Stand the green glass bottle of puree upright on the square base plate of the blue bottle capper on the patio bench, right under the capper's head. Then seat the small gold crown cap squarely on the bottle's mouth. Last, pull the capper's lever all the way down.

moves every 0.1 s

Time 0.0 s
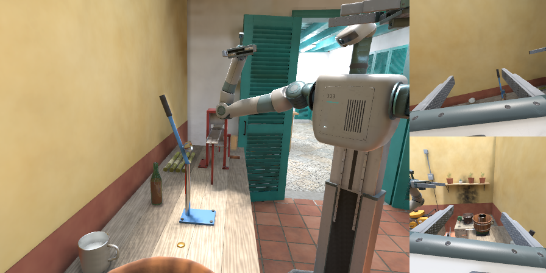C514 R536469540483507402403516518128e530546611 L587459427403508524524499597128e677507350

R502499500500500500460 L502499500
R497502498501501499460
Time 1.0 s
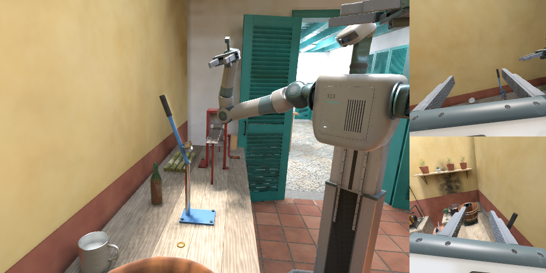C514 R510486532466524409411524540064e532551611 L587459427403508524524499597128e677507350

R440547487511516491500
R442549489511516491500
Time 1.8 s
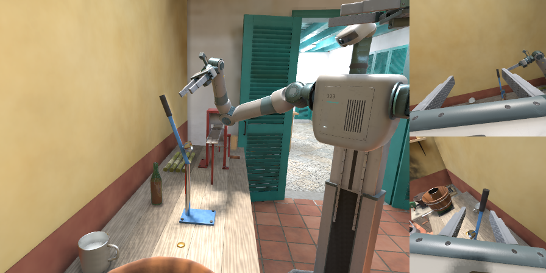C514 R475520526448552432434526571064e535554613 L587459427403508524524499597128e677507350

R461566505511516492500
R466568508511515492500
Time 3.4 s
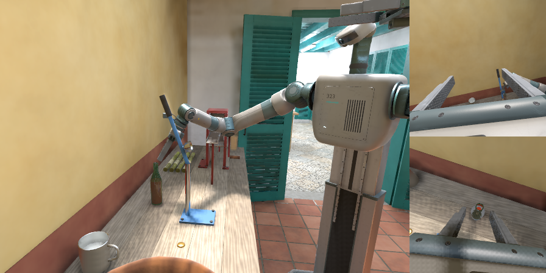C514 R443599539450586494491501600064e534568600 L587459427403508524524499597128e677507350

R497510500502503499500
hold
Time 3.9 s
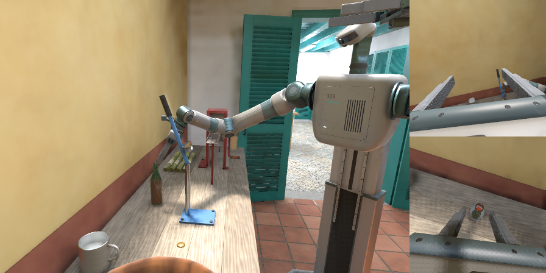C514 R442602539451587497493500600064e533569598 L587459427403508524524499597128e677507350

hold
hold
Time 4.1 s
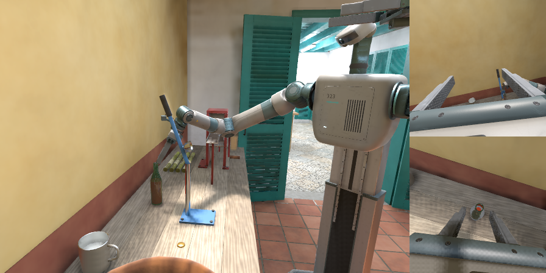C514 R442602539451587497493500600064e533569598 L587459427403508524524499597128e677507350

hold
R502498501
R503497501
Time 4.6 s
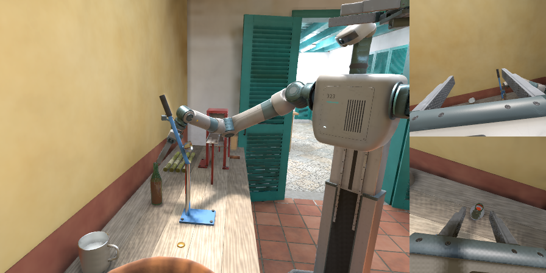C514 R442602539451587497493500600064e533569598 L587459427403508524524499597128e677507350

R502498500
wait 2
R496507501
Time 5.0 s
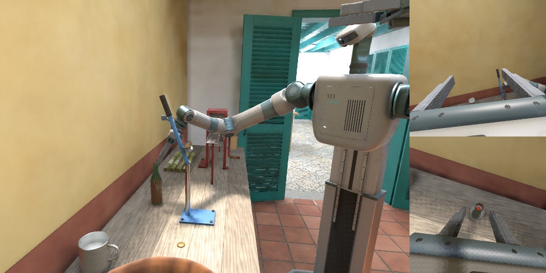C514 R442602539451587497493500600064e533569598 L587459427403508524524499597128e677507350

R491516501
R485526501
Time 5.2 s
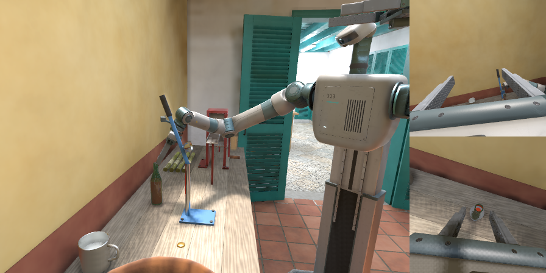C514 R441605539451587497493500600064e533570598 L587459427403508524524499597128e677507350

R482531500
R482531500
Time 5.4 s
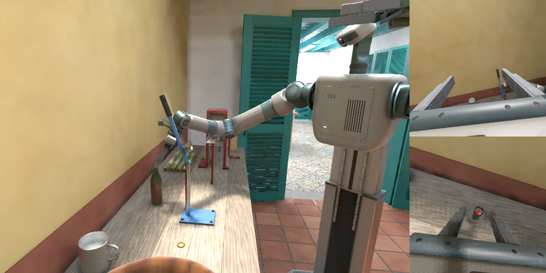C514 R437610539451587497493500600064e533571596 L587459427403508524524499597128e677507350

R484528500
R488522500
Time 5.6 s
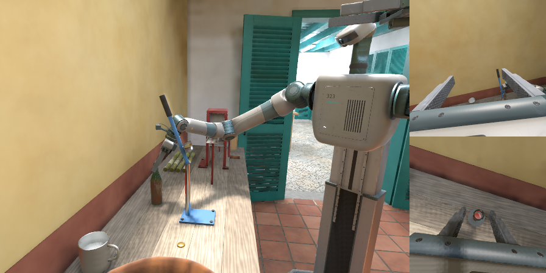C514 R435615539451587497493500600064e533573594 L587459427403508524524499597128e677507350

R492516500
R496509500
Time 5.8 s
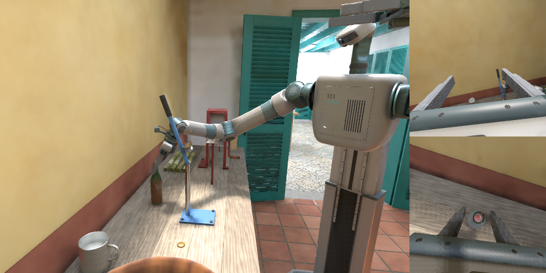C514 R433617539451587497493500600064e533573593 L587459427403508524524499597128e677507350

hold
hold
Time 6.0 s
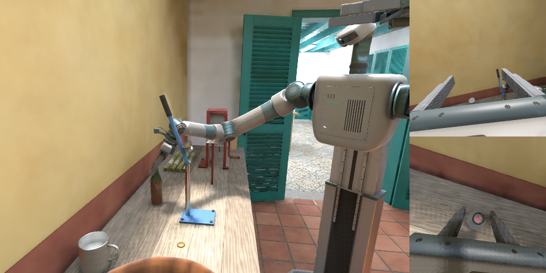C514 R433618539451587497493500600064e533574592 L587459427403508524524499597128e677507350

R501499500
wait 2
R501499500500500500460
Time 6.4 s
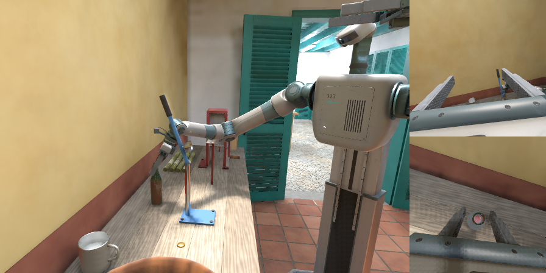C514 R433618539451587497493500600064e533574592 L587459427403508524524499597128e677507350

R502498500500500500460
R502498500500500500460
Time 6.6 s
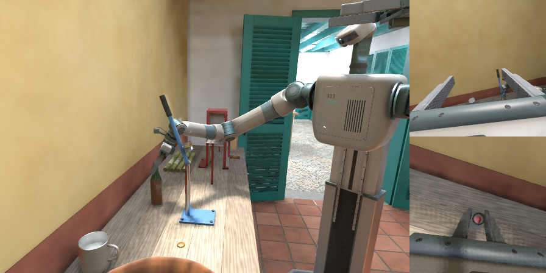C514 R433618539451587497493500600027e533574592 L587459427403508524524499597128e677507350

R502498500500500500469
hold
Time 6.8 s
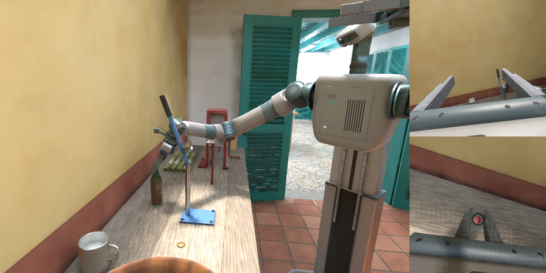C514 R433618539451587497493500600026e533574592 L587459427403508524524499597128e677507350

hold
R503495500e500502497
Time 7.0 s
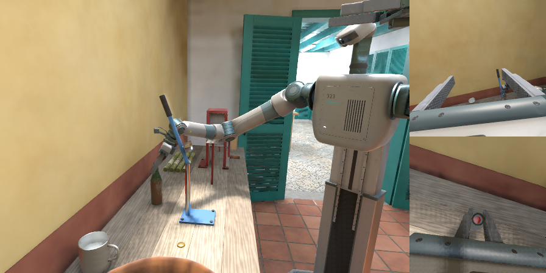C514 R433618539451587497493500600026e533574592 L587459427403508524524499597128e677507350

R505488501e499500499
R512480501
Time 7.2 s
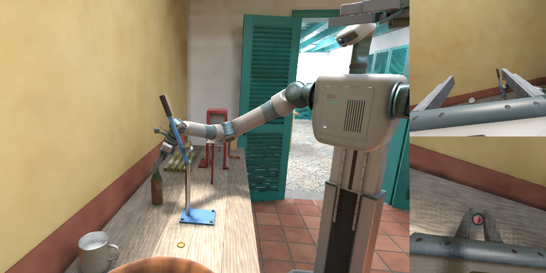C514 R433618539451587497493500600026e533574592 L587459427403508524524499597128e677507350

R522472503
R537472505 L504499500
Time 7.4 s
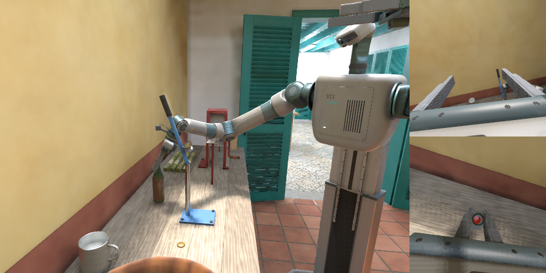C514 R436614540452587497493500600026e533573594 L587459427403508524524499597128e677507350

R551475507500499501500
R561481508
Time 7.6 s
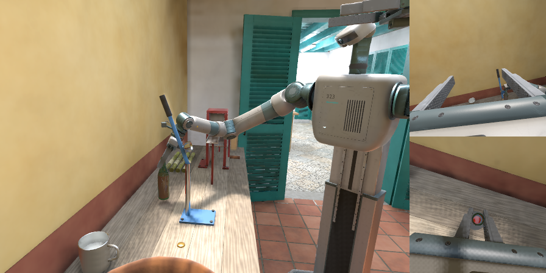C514 R444610541451587496493500600026e536572599 L587459427403508524524499597128e677507350

R567487509
R569493507e529499536
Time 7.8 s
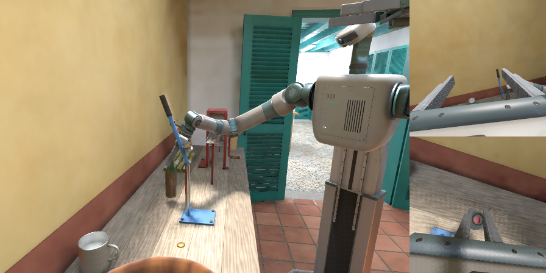C514 R454608543451587496492500600026e540571606 L587459428403508524524499597128e677507350

R571496503500499500500e529502530
R570497496
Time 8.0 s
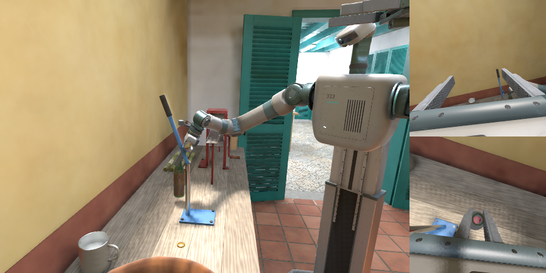C514 R465608543451587496492500600026e545571612 L587459428403508524524499597128e677507350

R568497486
R562496473500499500500
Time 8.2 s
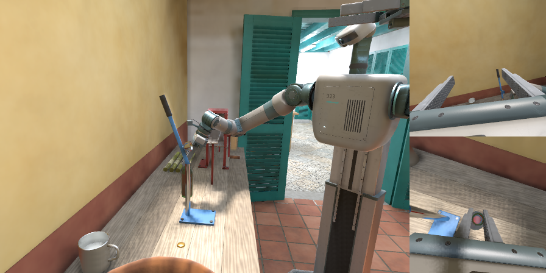C514 R473608542451587496492500600026e549572615 L587459428403508524524499597128e677507350

R553496460e490504487
R543497448e475496477
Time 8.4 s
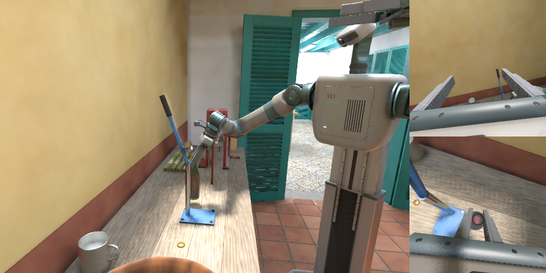C514 R484608535451587496491500600026e549574614 L587459428403508524524499597128e677507350

R534498441e464491468
R528500440500499500500e462493461
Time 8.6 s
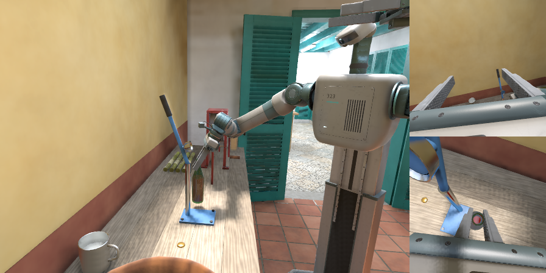C514 R488608529451587496491500600026e544573609 L587459427403508524524499597128e677507350

R524503443e465496458
R521504449e471499460
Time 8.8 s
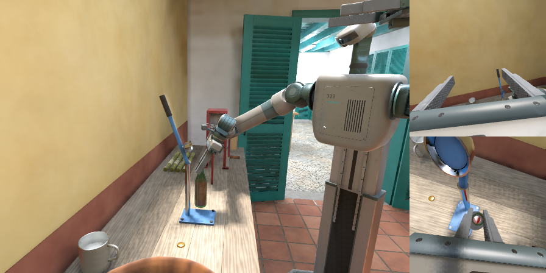C514 R492609517451587496491499600026e538572603 L587459427403508524524499597128e677507350

R518506457499499500500e477500465
R515506466e483501472
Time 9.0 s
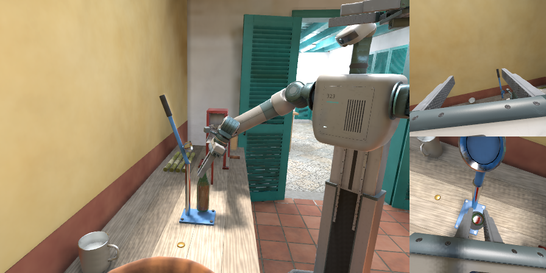C514 R495611511451587496490499600026e535572597 L587459427403508524524499597128e677507350

R511505475e487500478
R508503483e491500485
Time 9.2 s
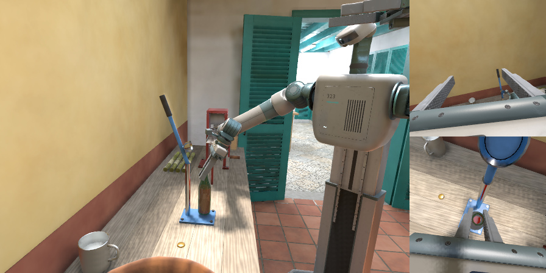C514 R497612507451587495490500600026e532572593 L587459427403508524524499597128e677507350

R505501491
hold
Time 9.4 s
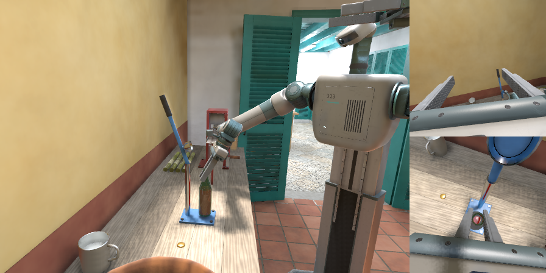C514 R497612505451587495490500600026e531572591 L587459427403508524524499597128e677507350

hold
hold
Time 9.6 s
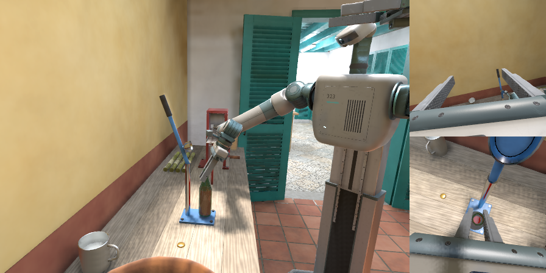C514 R497612505451587495490500599026e531572591 L587459427403508524524499597128e677507350

hold
R500501500
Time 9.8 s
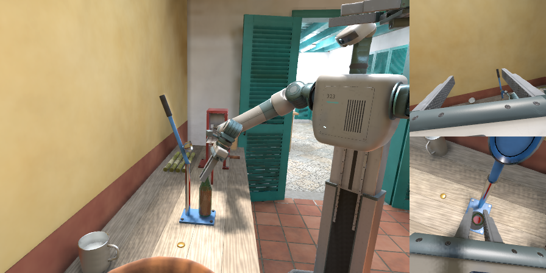C514 R497612505451587495490500599026e531572591 L587459427403508524524499597128e677507350

R500504500
R500506500
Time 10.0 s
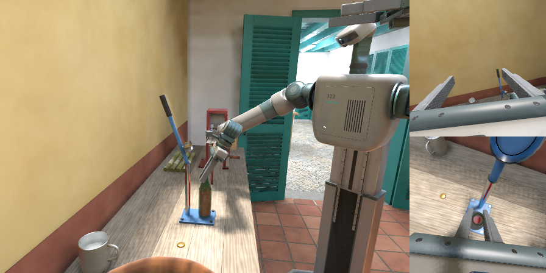C514 R497614505451587495490500599026e531573591 L587459427403508524524499597128e677507350

R501505500
hold
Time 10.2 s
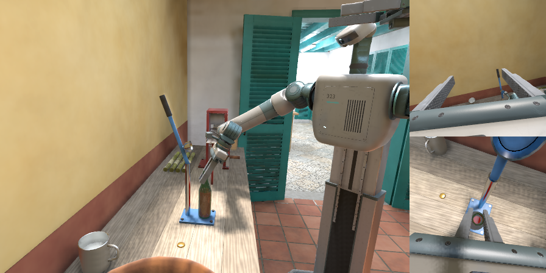C514 R497615505451587495490500599026e532573591 L587459427403508524524499597128e677507350

hold
hold
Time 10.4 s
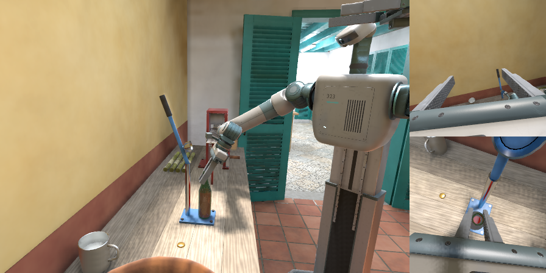C514 R497615505451587495490500599026e532573591 L587459427403508524524499597128e677507350

hold
R501499501500500500530
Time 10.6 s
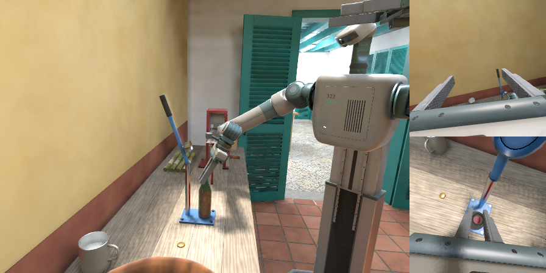C514 R497615505451587495490500599026e532573591 L587459427403508524524499597128e677507350

hold
hold
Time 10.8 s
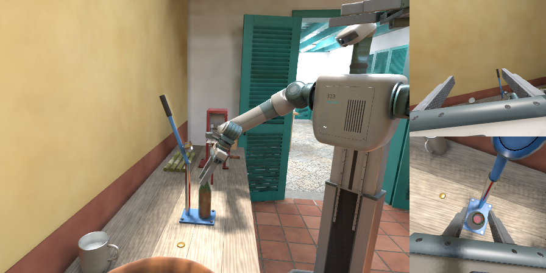C514 R497615505451587495490500599056e532573591 L588459427403508524524499597128e677507350

hold
R504495500e496496498
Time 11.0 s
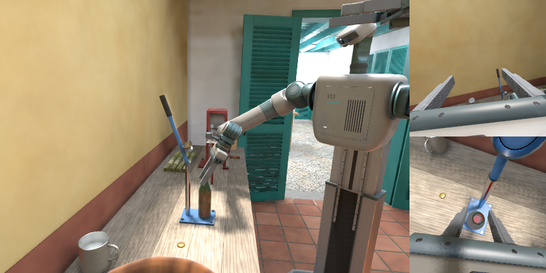C514 R497615505451587495490500599056e532573592 L588459427403508524524499597128e677507350

R508487500e491488498
R515475499e485478497
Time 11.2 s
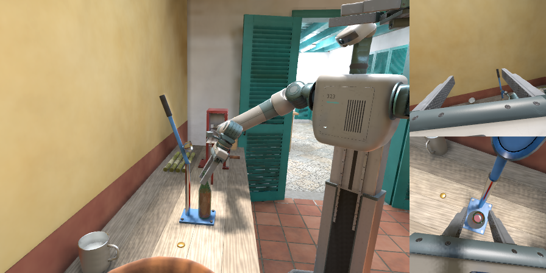C514 R498613505451587495490500599056e531572591 L587459427403508524524499597128e677507350

R521465499e480470495
R528455495500499499500e475465487
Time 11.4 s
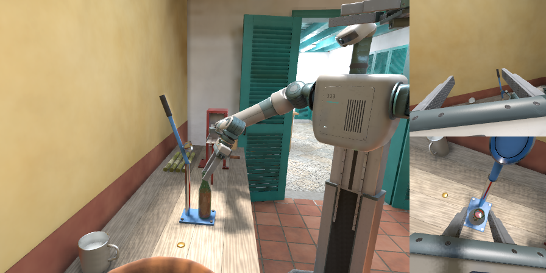C514 R500609505451587495490500599056e528568591 L587459427403508524524499597128e677507350

R533449489e470461477
R536448482e467461464
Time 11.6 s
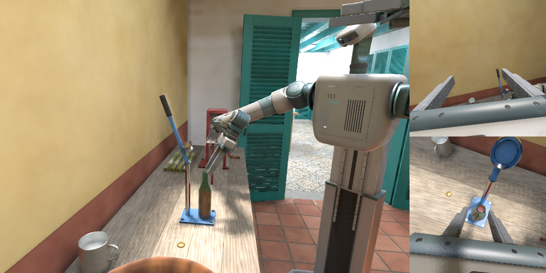C514 R505602504451587495489500599056e524562589 L588459427403508524524499597128e677507350

R535453474e467464453
R533460467e467462444
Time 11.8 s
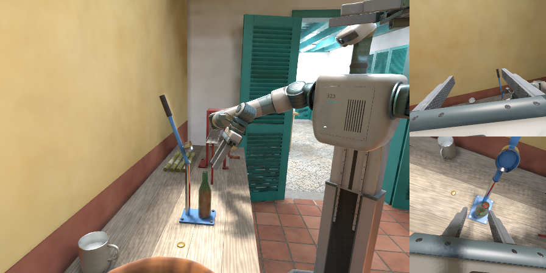C514 R510594500452587494489500599056e519556582 L588459427403508524524499597128e677507350

R531469456501499499500e469460432
R529477446e471459426
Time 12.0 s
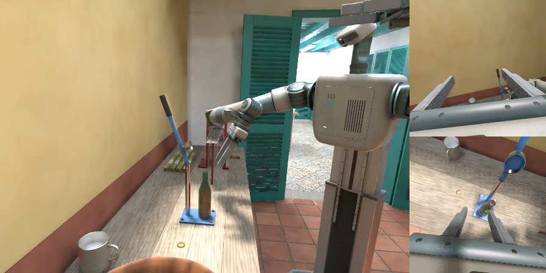C514 R516588492452587495489500599056e514550573 L587459427403508524524499597128e677507350

R526488437500499498500e478460420
R521498432500499498500e484461422
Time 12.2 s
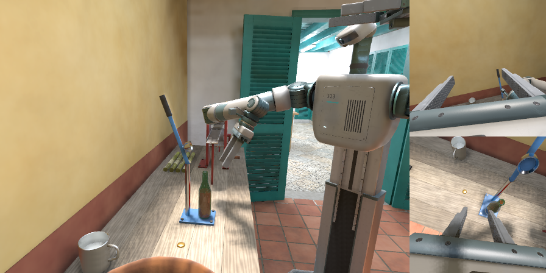C514 R519586485452588495488500599056e510544560 L587459427403508524524499597128e677507350

R512510432e490462429
R502520435500499499500e494465440
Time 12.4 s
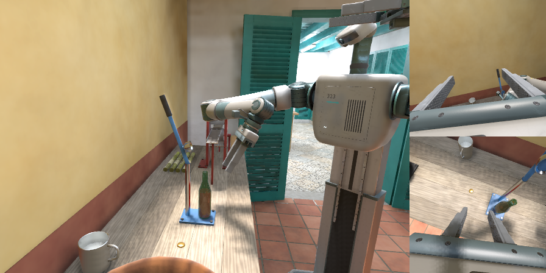C514 R522588471453588495488499599056e508538548 L588459427403508524524499597128e677507350

R489533444500498499500e497470456
R477542455e500486471
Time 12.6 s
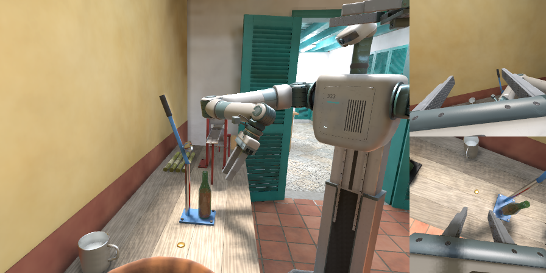C514 R522591464453588495488499599056e508533539 L588459427403508524524499597128e677507350

R466549469499498499500e501503490
R459553480e502516501
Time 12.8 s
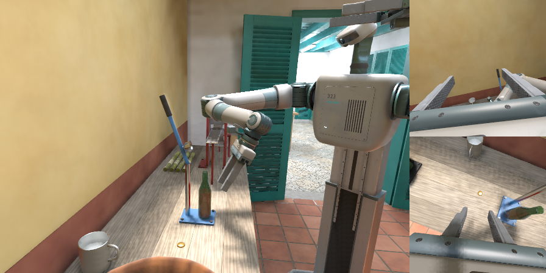C514 R516601457454589495487499599056e508532536 L588459427403508524524499597128e677507350

R454555491499498498500
R452556498
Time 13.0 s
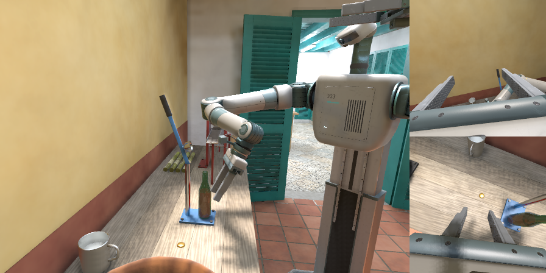C514 R511607455455589495486499599056e509535536 L588459427403508524524499597128e677507350

R451555502499498499500
R451556505
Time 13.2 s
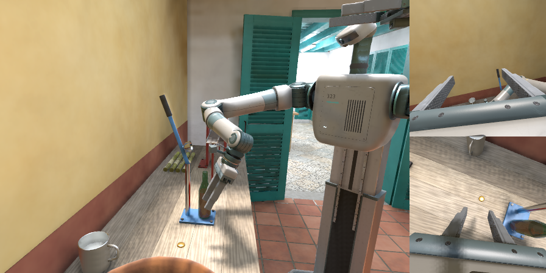C514 R501618455456590494486499599056e509538538 L588459427403508524524499597128e677507350

R452557506
R453557506499499500500e506525505
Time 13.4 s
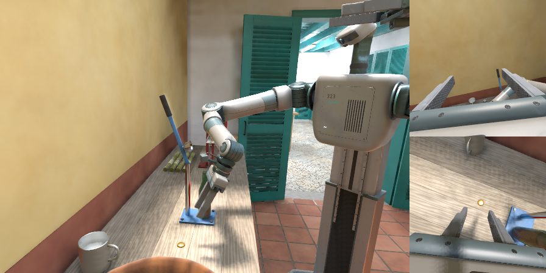C514 R494627455456590494485499599056e510542540 L588459427403508524524499597128e677507350

R458556506e506523500
R462553505
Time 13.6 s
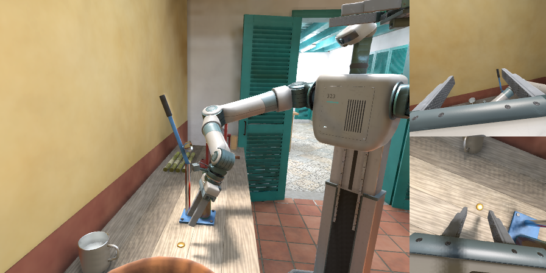C514 R487635455456590494485499599056e511546540 L588459427403508524524499597128e677507350

R469547504499499500500
R476541503
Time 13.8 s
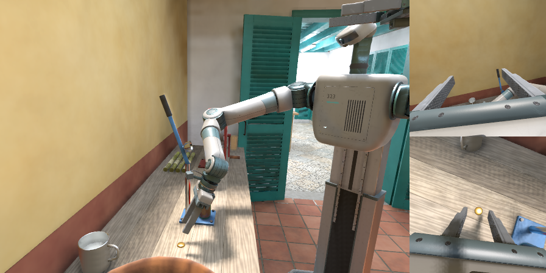C514 R482643455456590494485500599056e512549539 L588459427403508524524499597128e677507350

R484532503
R490525503
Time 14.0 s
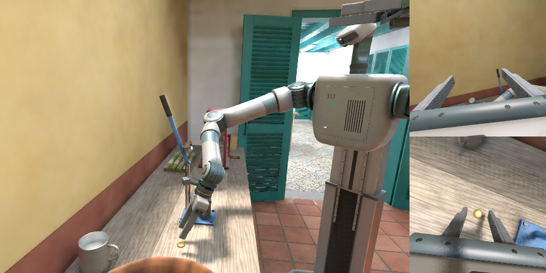C514 R479648456457590493484500599056e513552538 L588459427403508524524499597128e677507350

R495515502
hold
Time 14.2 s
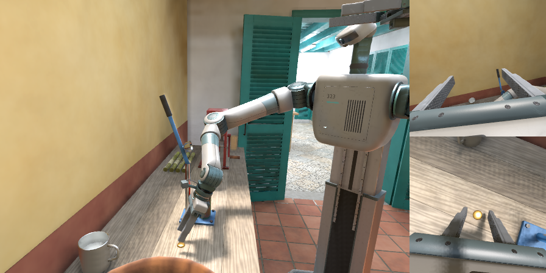C514 R478651456457590493484500599056e513554538 L588459427403508524524499597128e677507350

hold
hold
hold
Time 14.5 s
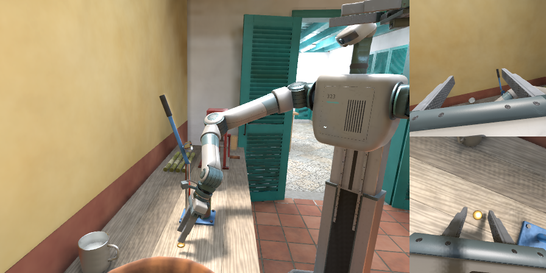C514 R478651456456590493484500599056e514554538 L588459427403508524524499597128e677507350

hold
hold
R500499501
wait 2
R498505501
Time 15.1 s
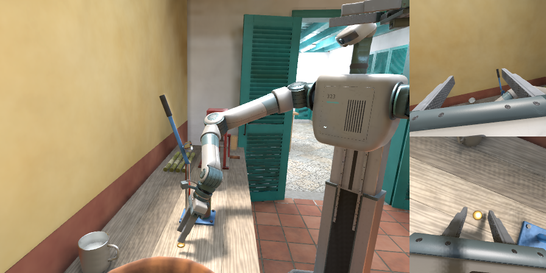C514 R478651456456590493484500599056e514554538 L588459427403508524524499597128e677507350

R496512501
R495518501
